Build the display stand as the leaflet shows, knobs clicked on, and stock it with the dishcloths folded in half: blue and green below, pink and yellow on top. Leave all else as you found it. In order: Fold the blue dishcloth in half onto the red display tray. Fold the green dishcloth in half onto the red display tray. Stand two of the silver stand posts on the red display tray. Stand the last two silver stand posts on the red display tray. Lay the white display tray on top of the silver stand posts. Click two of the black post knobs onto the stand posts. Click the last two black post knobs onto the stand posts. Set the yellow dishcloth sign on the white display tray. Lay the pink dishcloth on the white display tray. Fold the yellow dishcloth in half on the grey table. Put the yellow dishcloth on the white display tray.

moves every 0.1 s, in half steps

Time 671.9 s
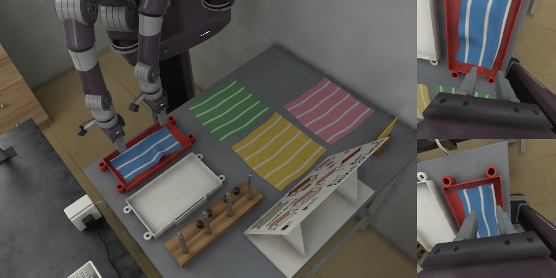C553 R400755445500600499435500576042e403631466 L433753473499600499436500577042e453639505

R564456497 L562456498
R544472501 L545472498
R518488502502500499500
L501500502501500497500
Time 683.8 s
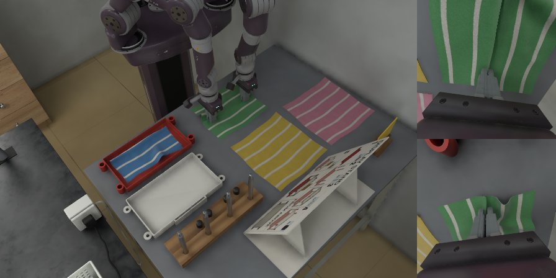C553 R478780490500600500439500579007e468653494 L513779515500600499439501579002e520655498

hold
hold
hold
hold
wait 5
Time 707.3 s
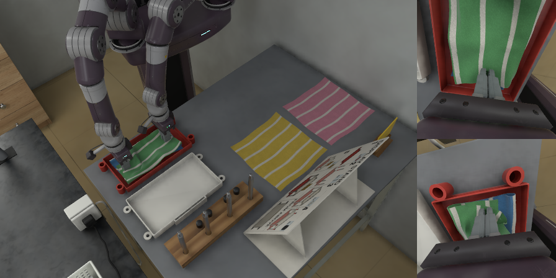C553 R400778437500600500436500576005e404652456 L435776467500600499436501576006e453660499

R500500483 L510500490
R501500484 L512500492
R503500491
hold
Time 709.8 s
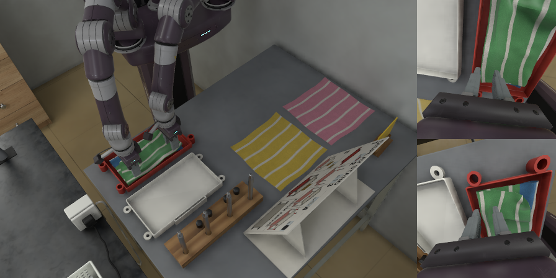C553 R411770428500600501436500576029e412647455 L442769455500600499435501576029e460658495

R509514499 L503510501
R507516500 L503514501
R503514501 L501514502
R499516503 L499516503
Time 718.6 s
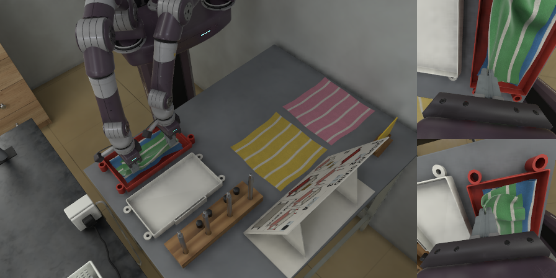C553 R411768428500600500435500576003e412645455 L442766455500600499436501576003e460656496

hold
R501498502
hold
hold
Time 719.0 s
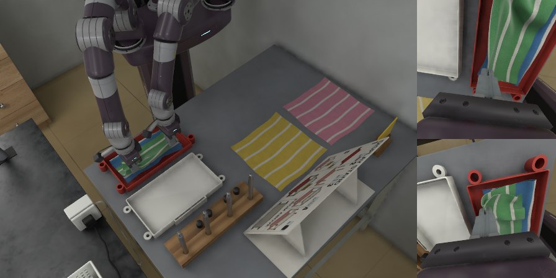C553 R411768428500600500435500576003e412645455 L442766455500600499435500576003e460656496

hold
R501474502 L501474502
R501450502 L503450501
R502438503 L503440501
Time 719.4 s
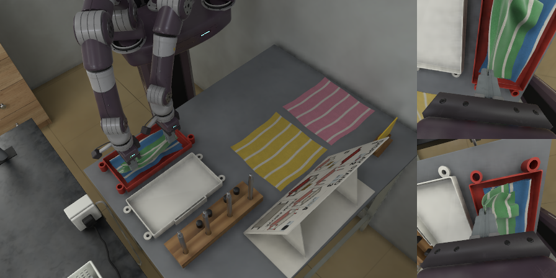C553 R411762428500600500435500576003e412641457 L442760455500600499435501576003e461651497

R502438503 L502442503
R501440502e498458528 L501440502
R501440502e497464531 L503440501
R501440502 L502440499
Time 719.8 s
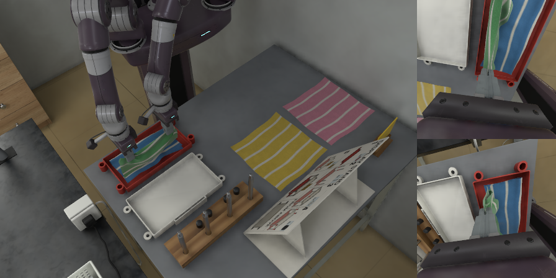C553 R412749428500600500436500576003e412632463 L443748454500600499435501576003e462642499

R501444502 L503444501
R501464502 L501466502
hold
hold
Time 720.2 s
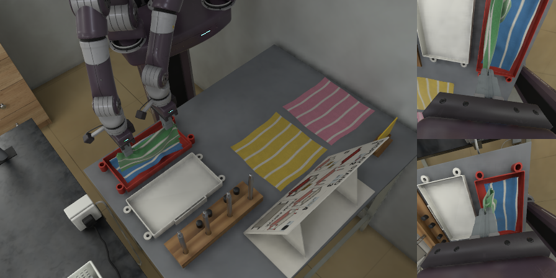C553 R412743428500600500436500576003e412627467 L443742454500600499435500576003e463637501

hold
hold
hold
hold
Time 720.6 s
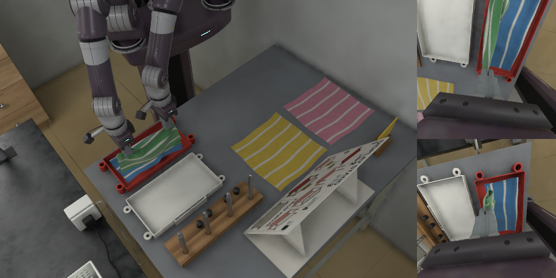C553 R412743428500600500436500576003e412627467 L443742454500600499435500576003e463637501

hold
hold
hold
hold
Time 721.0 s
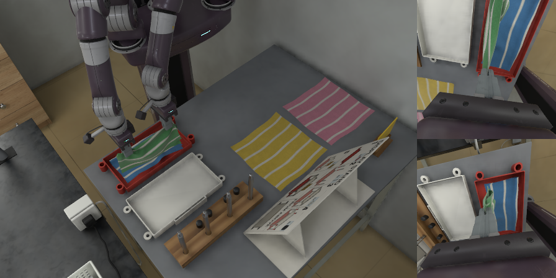C553 R412743428500600500436500576003e412627467 L443742454500600499435500576003e463637501

hold
hold
hold
hold
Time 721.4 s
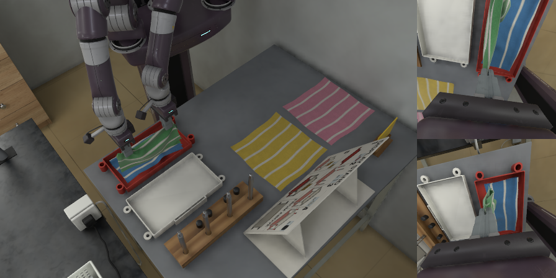C553 R412743428500600500436500576003e412627467 L443742454500600499435500576003e463637501

hold
hold
hold
hold
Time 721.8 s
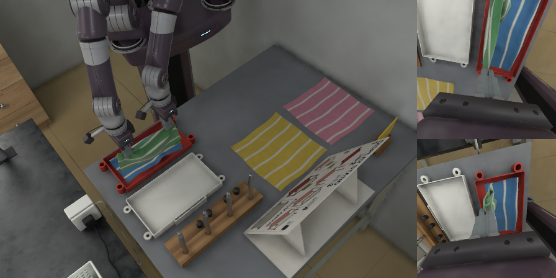C553 R412743428500600500436500576003e412627467 L443742454500600499435500576003e463637501

hold
hold
hold
R517496486 L516496484
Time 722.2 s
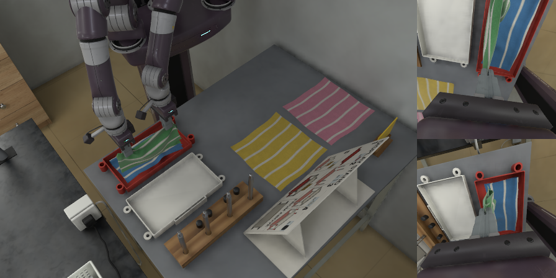C553 R412743427500600500436500576003e412627467 L443742454500600499436500576003e463637501

R530496470 L530496467
R532498468 L534498464
R525500473499500498500 L527502472
R516508484 L517510483
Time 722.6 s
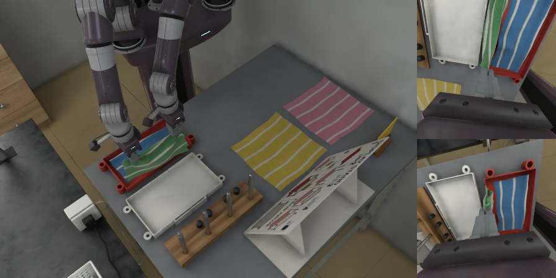C553 R418744420500600500436500576003e415629463 L449742447500600500435500576003e467641498

R509518492 L509520492
R507526495 L505528497
R505528497 L504528499
R499520506 L499520506
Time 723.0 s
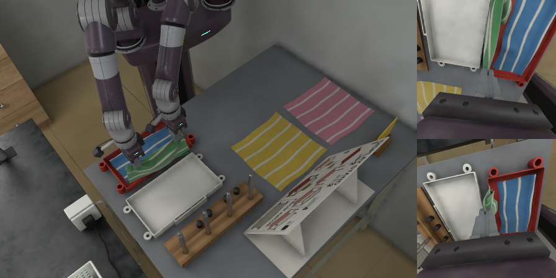C553 R419750419500600500436500576003e416634460 L450748446500600500435500576003e468646496

R490510514 L492510513
R483504524 L483504524
R476502531 L477502533
R474502533 L474502533
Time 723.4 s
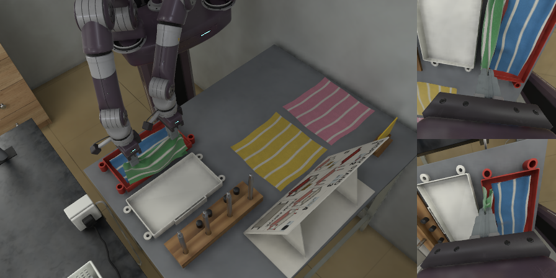C553 R415751424501600500436501576003e414633461 L446750450500600499435501576003e465645497

R474506533 L477506533
R476512531 L476510531
R477516530 L477516530
R479522529 L477522530
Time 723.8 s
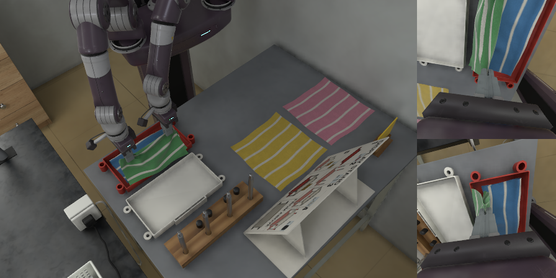C553 R410754430501600500435500576003e411633463 L441753456500600499435501576003e461644499

R478524528 L479524529
R478524528 L481526528
R479524526 L482526527
R481524525 L481524525
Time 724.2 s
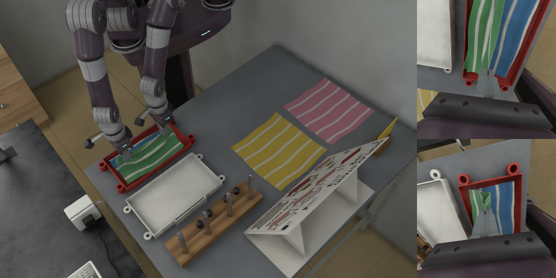C553 R405760435501600500436500576003e408636462 L437759462500600500435500576003e457647500

R483524524 L482524523
R484524523 L484524523
R484522523 L484522523
R482520523 L483520524
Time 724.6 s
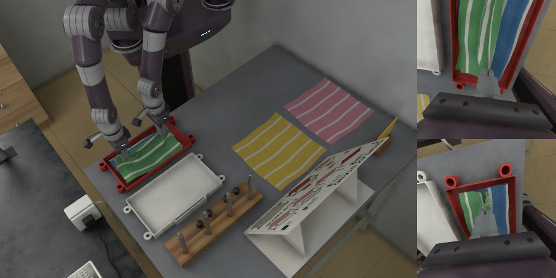C553 R402765440501600500436501576003e405640462 L433764466500600500436500576003e454650501

R482520523 L483520524
R483518521 L484520523
R485516520499500503500 L486518522
R483516521 L485516520
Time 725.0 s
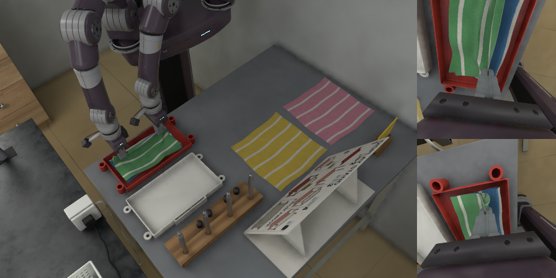C553 R398770444500600500435500576003e402643461 L429768470500600499435500576003e451653502

R485516520 L485514520
R490508514 L490508514
hold
hold
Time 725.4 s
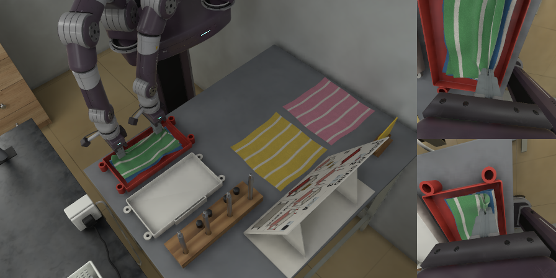C553 R396771446500600500435500576003e400645461 L427770472500600499436500576003e449654503

hold
R501498502
hold
L501498502
R501498502
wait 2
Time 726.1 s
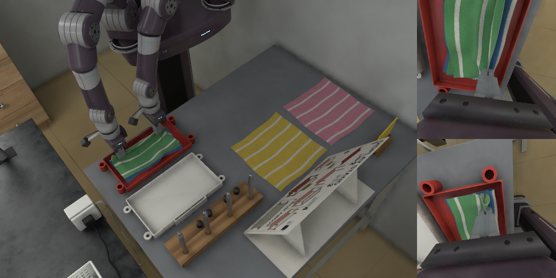C553 R396771446500600500435500576003e400645461 L428770472500600499436500576003e449654503

R501498502500500500507 L501498502500500500510
L501498502500500500507
R499498503
L499500503
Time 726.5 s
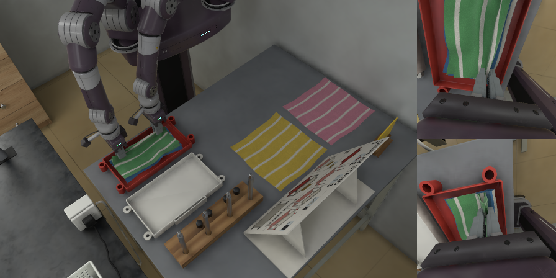C553 R396771446500600500435500576010e400645461 L428770472500600500436500576009e449654503

hold
hold
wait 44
R501498502500500500509 L501498502500500500510
R499498503 L499498503
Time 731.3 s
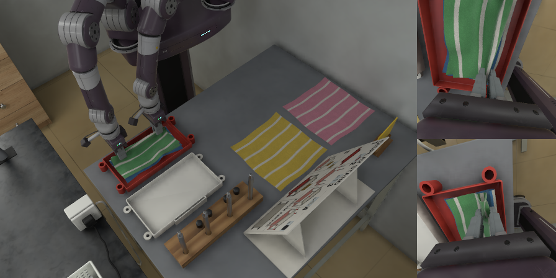C553 R396771446500600500435500576019e400645461 L428770472500600500436500576019e449654503

R498498504 L498496504498500501510
R497496507 L497494507
R496492508500500500504 L497492509500500500500
R494486509 L494488509
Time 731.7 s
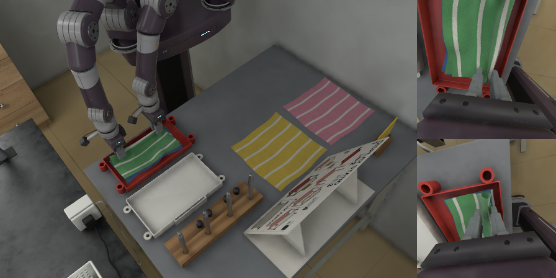C553 R395771447500600501435500576023e399644462 L427769473500600499435500576021e448653504

R496482508500500500503 L495482506500500500505
R501472504 L499470503
R504460499 L504460499500500500503
R508450494 L508450494
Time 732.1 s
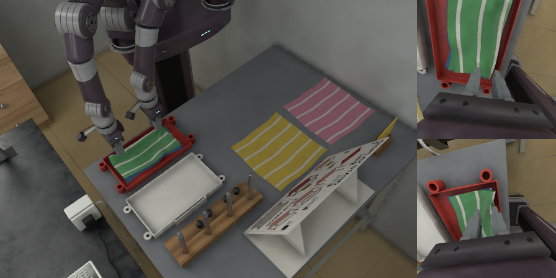C553 R395764447500600500435500576026e400639464 L427763473500600499436500576029e449648505

R512444492500500500505 L512444489
R519446485 L517446483
R523450477 L521450478500500500504
R530452467 L529452468
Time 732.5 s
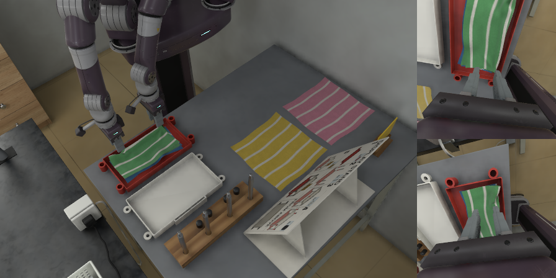C553 R399753443500600500435500576031e403630468 L430751469499600499436500576033e453640506

R534454464 L533456463
R525470476 L523472474
R509490492499500498503
R501498502
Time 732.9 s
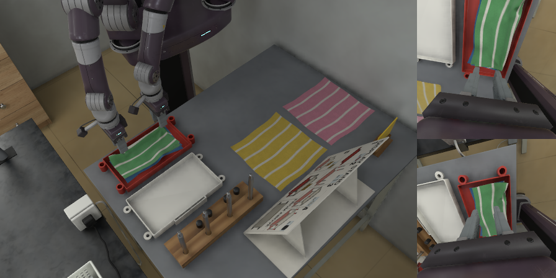C553 R403748438500600500436500576034e407627468 L434747464499600499436500576033e457637504

hold
hold
L502498503
hold
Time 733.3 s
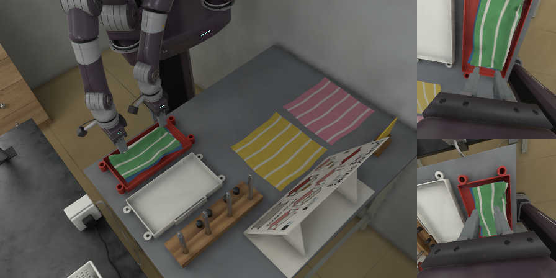C553 R403748438500600500436500576034e407627469 L434747464500600499436500576033e457637505

hold
hold
R499494503 L501494502
R499480503e499486498 L501480502e499484498
R501464502e499468498 L501464502e497466499
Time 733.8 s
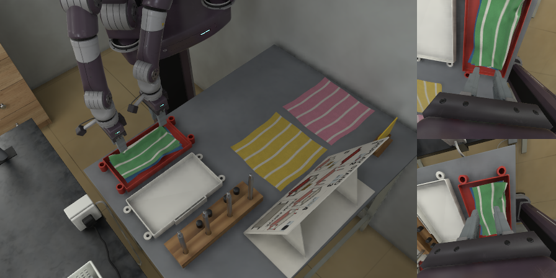C553 R403745438500600500436500576034e407625469 L434744464500600499436500576033e457636505

R501450502500500500500e499456498 L499450503e497454499
R499446503e500452500 L501448504e498452501
R499448503e500452500 L499448503e498452501
R501458502e499460496 L501460504e498462497
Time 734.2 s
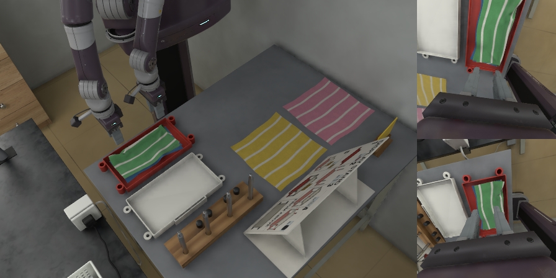C553 R403735438500600500436500576034e407615469 L434734464500600499436500576033e457625505

R501474502e498476494 L501476502e498476497
L501490502
hold
hold
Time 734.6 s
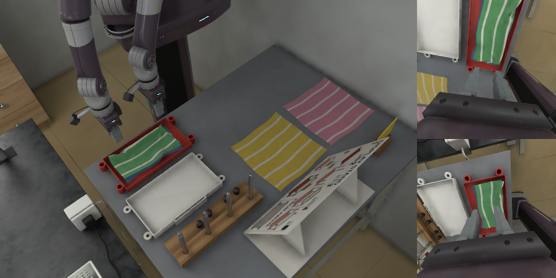C553 R403733438500600500436500576034e407612468 L434732464500600499436500576033e457622504

hold
hold
R539494493 L543494495500500500503
R580490481500500500503 L586490487500500500504
R599488478 L608488484
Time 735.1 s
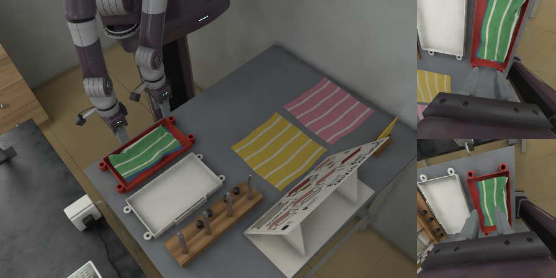C553 R410732436500600500435500576037e412612468 L442731462499600499436500576037e462620503

R600488479 L608490484
R597488479 L603490484
R592490482501500497504 L599490485501500497504
R591490481 L599492488
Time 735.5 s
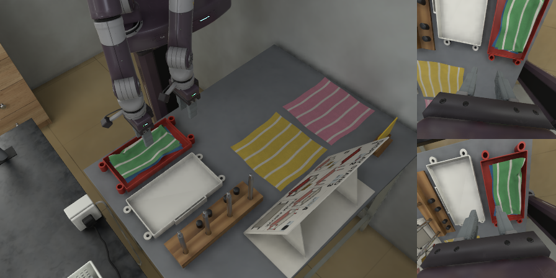C553 R430731431499600500436499576041e423612467 L464729458499600499435500576041e475617500

R592490482 L599492488
R593492484 L597494489
R593494487 L595496490
R593496487 L594498491
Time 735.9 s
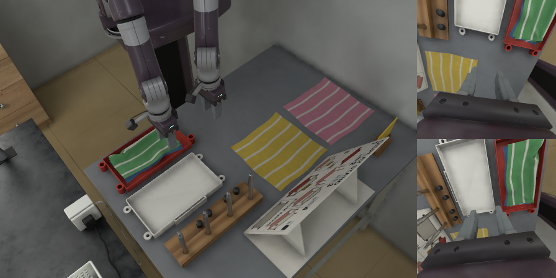C553 R450730427499600500435499576041e434615466 L485728455499600500436500576041e488617499

R591496488 L594498491
R591496491 L591498491
R591496491 L589498492
R589498492 L589498492
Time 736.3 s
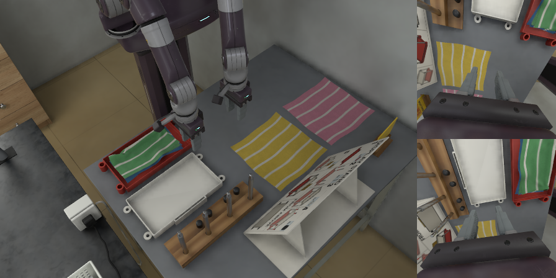C553 R468729424499600500436499576041e444620465 L504728453500600500435500576041e499619498

R589498492 L588498493
R588496493 L585498492
R588496493 L583500494
R586498494 L583498494
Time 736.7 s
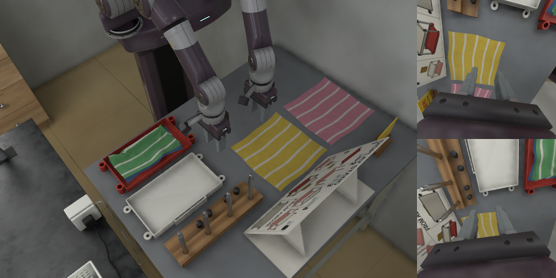C553 R487729422499600500436499577041e454626464 L522728451500600500436500576041e510622499

R586498494 L581498495
R585498497 L580498496
R579498499 L574498498
R549498500e528528495 L546498500e523518501
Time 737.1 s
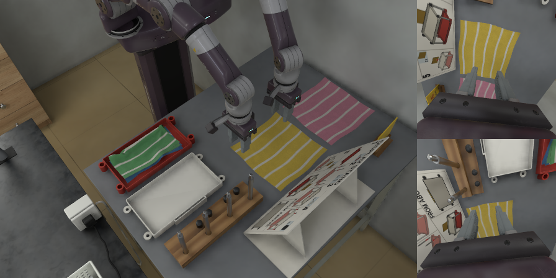C553 R505730420499600500436500577041e463636464 L539728449500600500435500576041e520627499

R517498500e511510495
Re502504496
hold
R497496502500498500500
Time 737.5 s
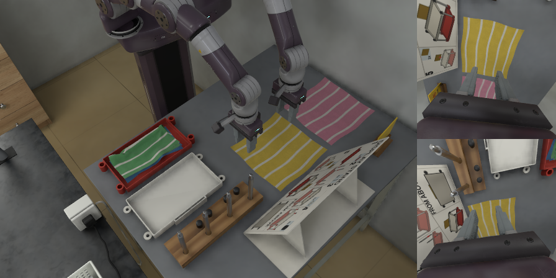C553 R507730420500600500436500577041e464637464 L541728449500600500435500576041e521627500

hold
L500500500
hold
hold
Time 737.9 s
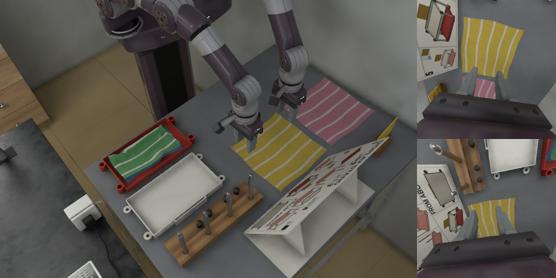C553 R507730420499600500435500576041e465637464 L542728449500600500435500576041e521628499

hold
B501497500
L498498501 B505489500
B511477500
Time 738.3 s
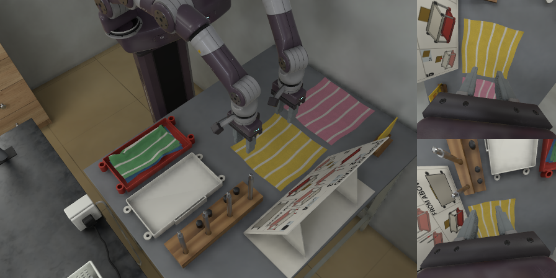C553 R506729418499600499435500576041e463637462 L540728447500600499435500576041e519628498

B517465500
B521455501
B524447501
B526443500
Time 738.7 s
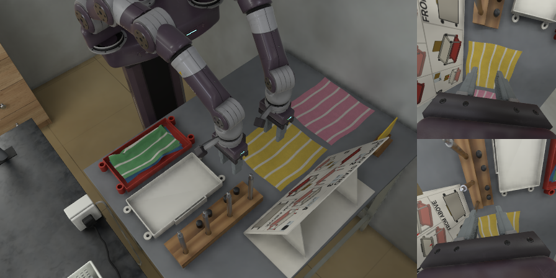C553 R494730399499600500435500576041e453637445 L528728428500600500435500576041e509628481

B527442500
B526443500
B524448501
B521455501
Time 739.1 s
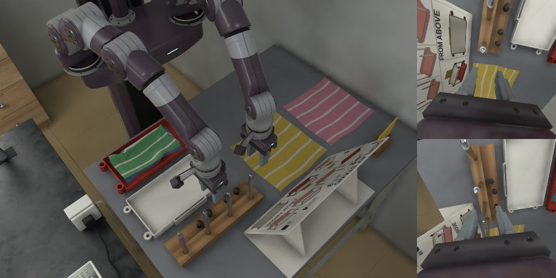C553 R480730377500600500435500576041e439637424 L514728406500600500435500576041e495628459

B517465500
B511476500
B505488500
hold
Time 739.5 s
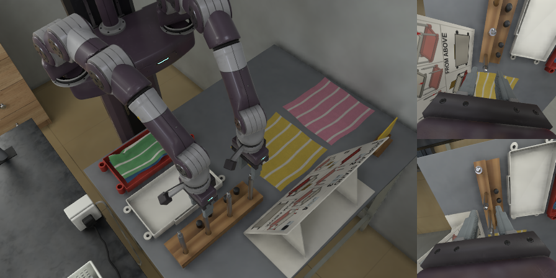C553 R475730369500600500435500576041e433636414 L509728398500600500435500576041e489627449

hold
hold
hold
hold
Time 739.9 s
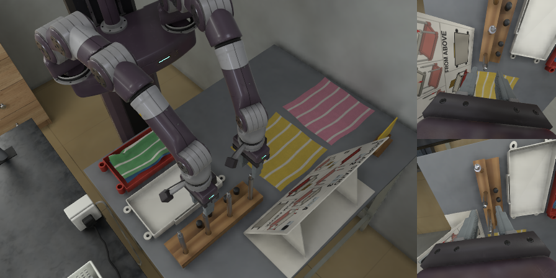C553 R475729370499600500435500576041e433637414 L510728399500600500435500576041e489628449

hold
hold
hold
R501512502 L502510503
